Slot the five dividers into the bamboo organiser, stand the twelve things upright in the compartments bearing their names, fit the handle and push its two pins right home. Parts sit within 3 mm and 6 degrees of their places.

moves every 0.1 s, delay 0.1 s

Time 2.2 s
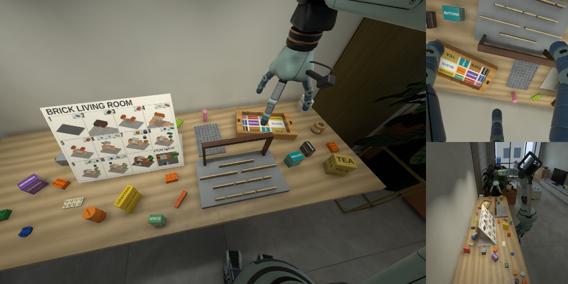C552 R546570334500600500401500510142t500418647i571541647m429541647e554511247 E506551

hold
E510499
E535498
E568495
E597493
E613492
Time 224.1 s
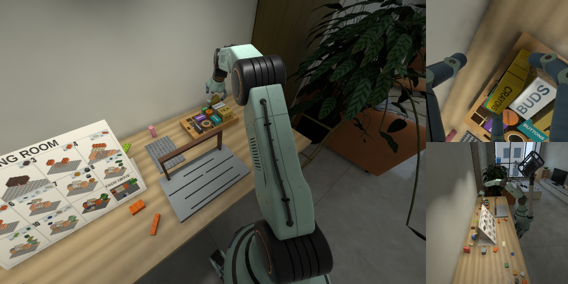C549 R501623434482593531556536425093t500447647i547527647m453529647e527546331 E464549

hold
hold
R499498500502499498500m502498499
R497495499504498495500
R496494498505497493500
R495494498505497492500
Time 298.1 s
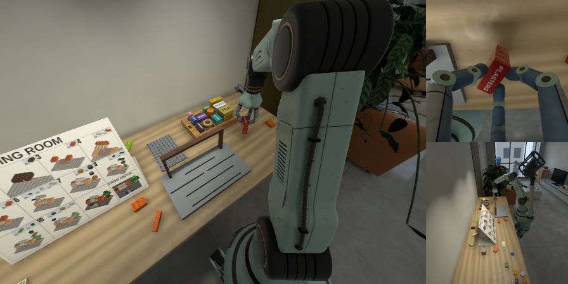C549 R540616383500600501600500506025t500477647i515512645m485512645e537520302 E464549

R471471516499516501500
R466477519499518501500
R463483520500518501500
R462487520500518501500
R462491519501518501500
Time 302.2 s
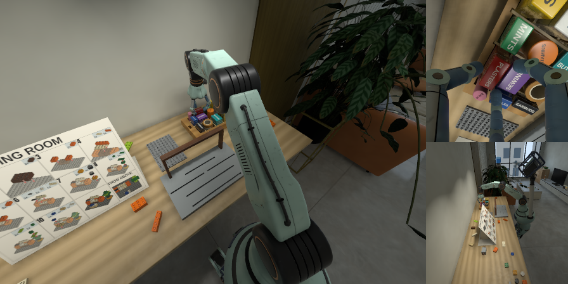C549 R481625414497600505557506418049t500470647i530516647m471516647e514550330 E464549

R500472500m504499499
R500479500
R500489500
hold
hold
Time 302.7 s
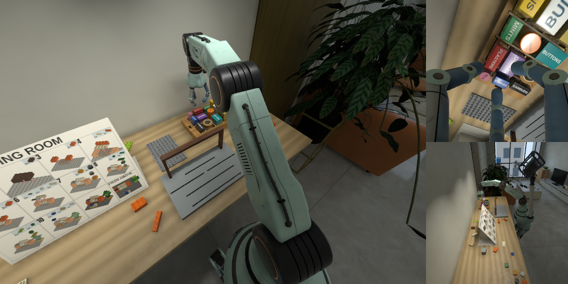C549 R481612414497600505557506418044t500471647i526515646m474515647e514548329 E464549

R502503491500498500500t500505500i496498500m504498500
R504507479499495500500
R506511466498491499500t500505500i497498500m504498500
R508515459498489499500t500505500i496498500m504497500
R508516457498488498500t500505500i497498500m504497500
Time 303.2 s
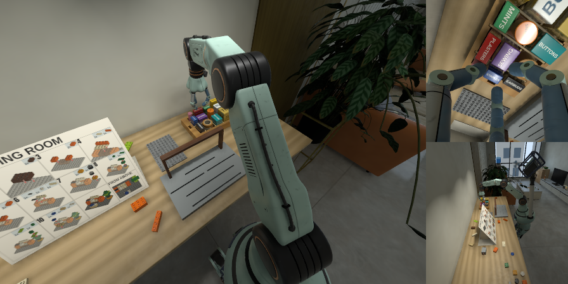C549 R483615406498600504563504423035t500475647i523513646m478513647e516540323 E464549

R507514459498489498500t500505500i497498500m504497500
R506511468498492499500t500505500i496498500m504498500
R505507479498494499500t500505500i496498500m505498500
R502504489t500505500i496498500m505498500
Rt500505500i496497500m505497500
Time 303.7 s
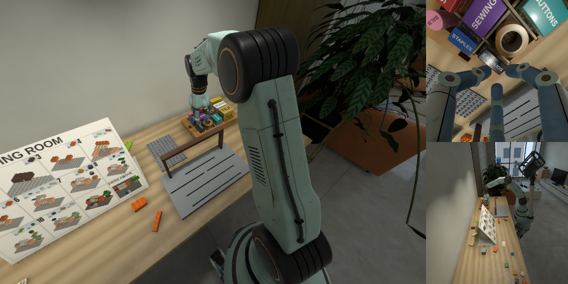C549 R487622386500600501576501435022t500483647i518511646m483510647e518529311 E464549

Rt500505500i496497500m504497500
Rt500505500i496497500m505497500
Rt500505500i496498500m505497500
Rt500505500i496498500m505497500
Rt500505500i496498500m505497500
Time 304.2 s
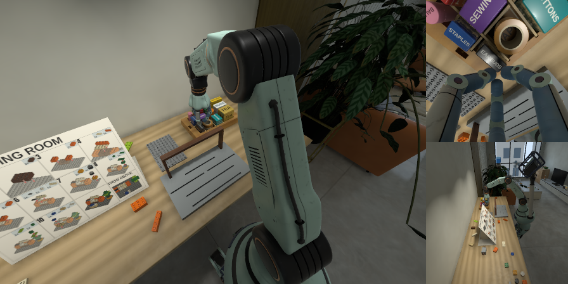C549 R486622386500600500576500435007t500491647i512507646m490506647e518529310 E464549

R500502500i496497500m505497500
R501507501i496497500
R501513501500501500500i495497500
R501515501t500503498i498499499m505497497
R500513501t500505497i496498497m507496496
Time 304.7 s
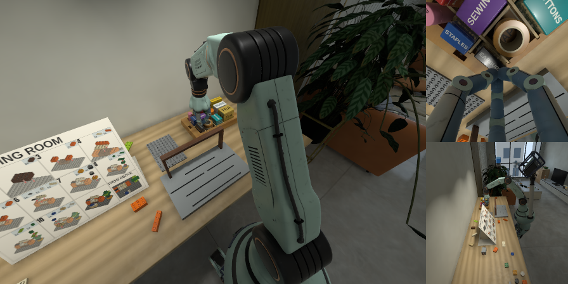C549 R487625386500600500576500435000t500493648i508504648m493504649e518529311 E464549

R500509501i496498497
R500506500t500506497i495497497m507495496
R499504500
hold
R498503500t500505497m506496496
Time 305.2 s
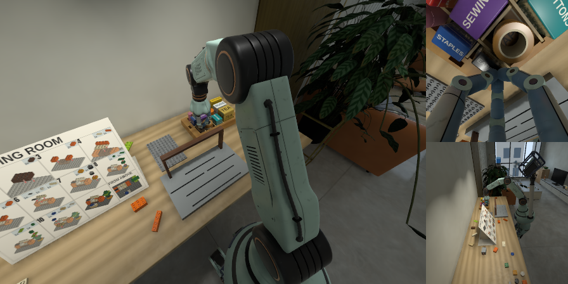C549 R487629386500600500576500435000t500494647i508504647m495504648e517531313 E464549

R497503500
hold
R498502500t500504498m505496497
R497501500
R497499500
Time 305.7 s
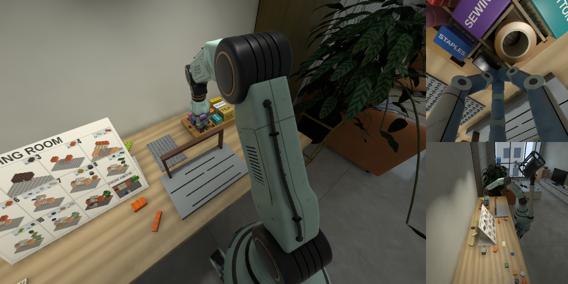C549 R486629386500600500576500435000t500494647i508504647m495505647e517531313 E464549

R499494500
R500488500m506497497
R500484500
R500485500t500503498
R500490500
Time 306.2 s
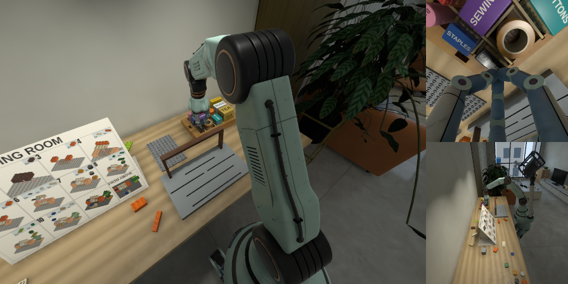C549 R485625386500600500576500435000t500494647i508504647m494505648e518530312 E464549

Rm505497497
hold
hold
R499493497500497500500t500501498i497499498m503499497
R499486494500492500500t500489500i507504500m492505500
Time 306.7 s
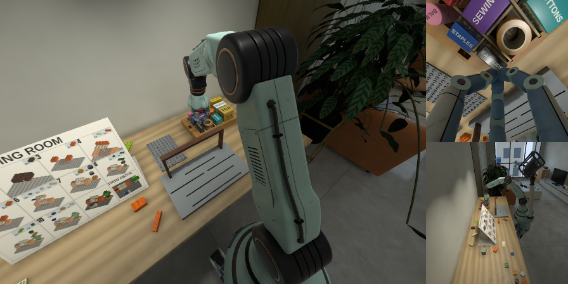C549 R485622386500600500576500435000t500493647i508504647m494505647e518529311 E464549

R500486490500482500500t500476500i517510500m480512500
R500489487500472500500t500474500i520512500m477513500
R499491485500468500500t500483500
R498492484499468500500m491504500
R499493483499467500500m497501500
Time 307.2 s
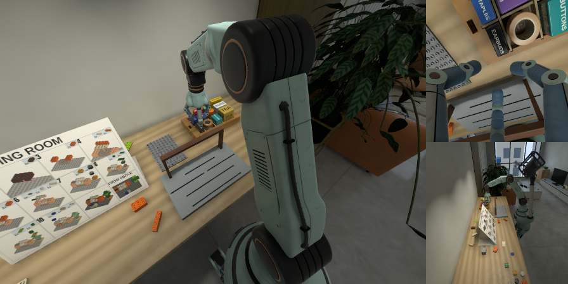C549 R485615379500600501597500475049t500467646i526515646m472517647e519525305 E464549

R499493484500468500500
R499493483500467500500t500501500
R499493483500467500500
R499492484500467500500m501499500
R499493484499468500500
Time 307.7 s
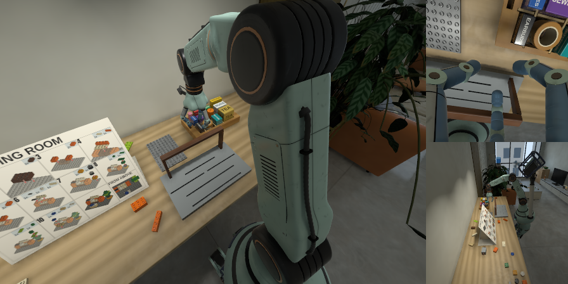C549 R484611370500600501593500537051t500467647i528516646m471517647e522520297 E464549

R499493483499468500500
R499492483500468500500
R499492484500468500500
R498493483499467500500
R498493484499467500500
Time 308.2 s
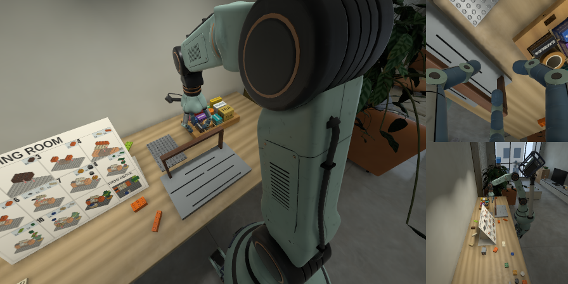C549 R484607361500600501554500584050t500467647i528516646m472517647e524516290 E464549

R499492484500467500500
R499492484500468500500
R499493483500467500500
R499493483500467500500
R499492483499468500500
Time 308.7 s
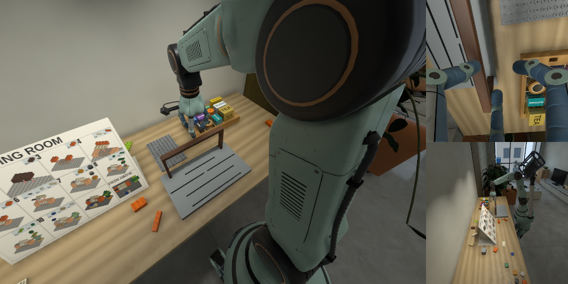C549 R483603352500600501494499600050t500467647i528516646m472517647e527514282 E464549

R499492485499469500500
R499493485500470500500
R499495488500477500500
R499497492499484500500
R499499496499492500500
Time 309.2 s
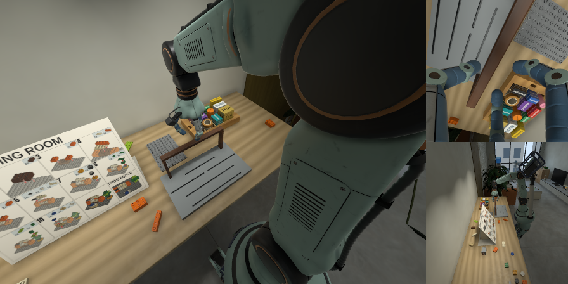C549 R482600344499600500445499584050t500467647i528516646m472517647e531512276 E464549

R500500499500498500500
hold
hold
R500509502
R500517503
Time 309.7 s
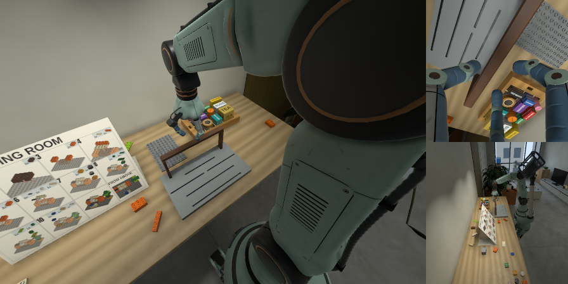C549 R482600343499600500441499581050t500467647i528516646m472517647e531511275 E464549

R501520502
R501519501
R500517501
R500513500
R500507500
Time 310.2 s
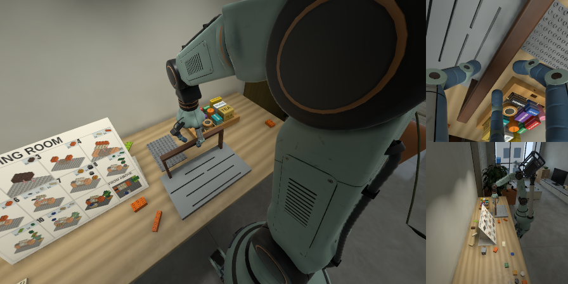C549 R482610344500600500442500581050t500467647i528516646m472517647e529512279 E464549

R500502500
hold
R500500500t500506500i496497500m505497500
Rt500512500i490494500m511494500
Rt500512500m511494500
Rt500505500m504498500
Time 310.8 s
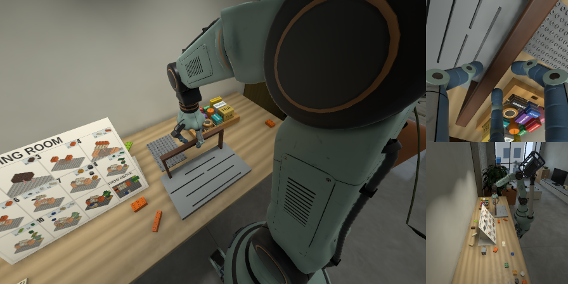C549 R483611344499600500442500581040t500472647i525514646m476514647e528513279 E464549

Rt500506497i493496497m508495496
Rt500515492i483489490m517488489
Rt500523487i475484483m526483482
Rt500523488i481485487m520484486
Rt500526487i490485492m511485491
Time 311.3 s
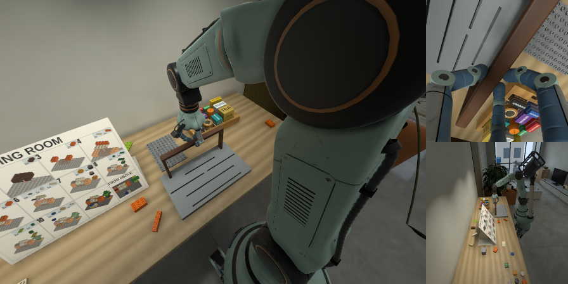C549 R483611344500600500442500581016t500478646i509510642m492510642e528513279 E464549

Rt500524488i493485493m507484493
Ri494484493
Rm506483493
hold
R500499500t500525487i495483493m505482493
R500494500
R500489500i496482493m504482493
R500485500i497482493m503482493
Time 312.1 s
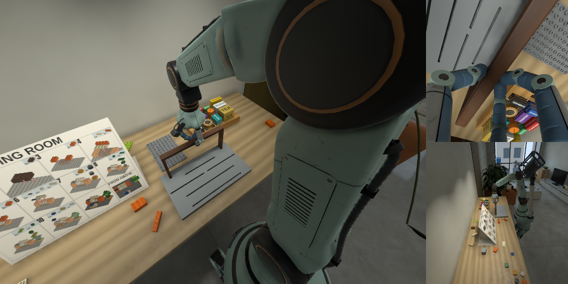C549 R483610344499600500442500581014t500477646i507509641m494509642e529513279 E464549

R501483501500502500500
R502483506500510500500t500526486i498482494m501481494
R503483512500519499500
R503483517500526499500i500482495m500481495
R504482520500530500500
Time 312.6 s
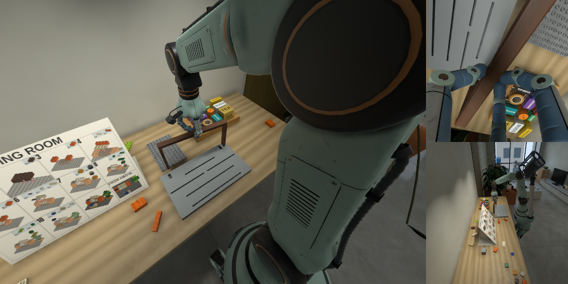C549 R483600348500600500459500591014t500476646i507508642m494508642e530512278 E464549

R505481520500532500500t500527485i501482495m499481495
R506481520500533500500
R506482520500532500500
R505481521500532500500
R505481521500533500500
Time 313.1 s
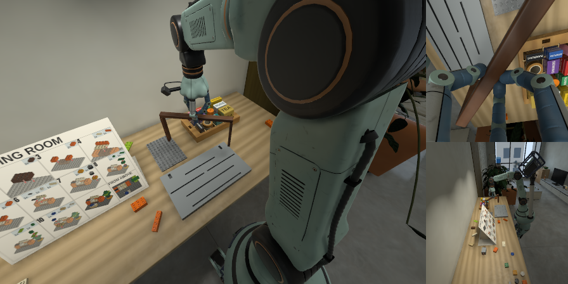C549 R486590359500600500519500598014t500476646i508508642m494508642e528514283 E464549

R505483521500533499500
R505485522500533499500
R505486522501532500500
R506487523501532500500t500529484m498482495
R506489522500532500500
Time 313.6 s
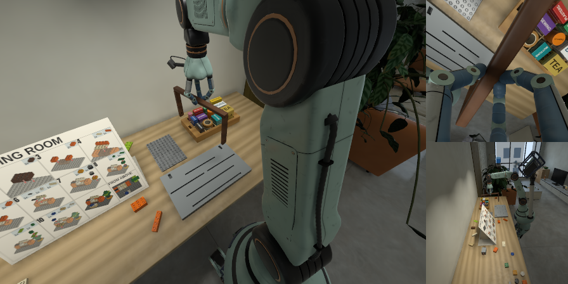C549 R489581371500600500573500568014t500476646i508508642m494508642e526517291 E464549

R506491523500533500500
R506493524500533500500
R506495524500532500500
R506496525500533499500
R507497526501533499500
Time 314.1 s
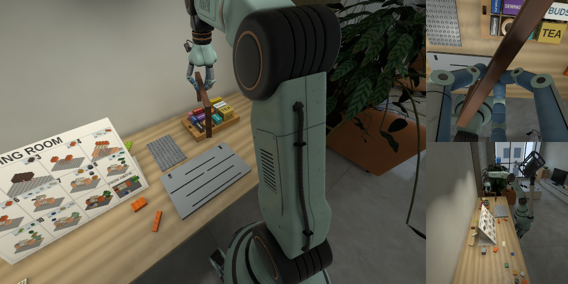C549 R493577384499600499599501512014t500476646i508508642m494508642e524522302 E464549

R506499526501532500500
R507501525500532500500
R507503526500532500500
R506505526500533500500
R506507524500532500500
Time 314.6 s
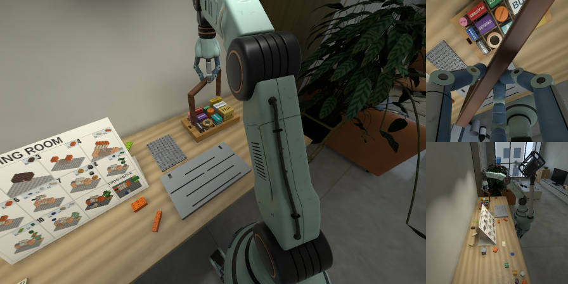C549 R496577399500600500587500451014t500476646i508508642m494508642e522532316 E464549

R505511521501531499500
R505516518501528499500
R504528514500517500500
R503539511
R501535506
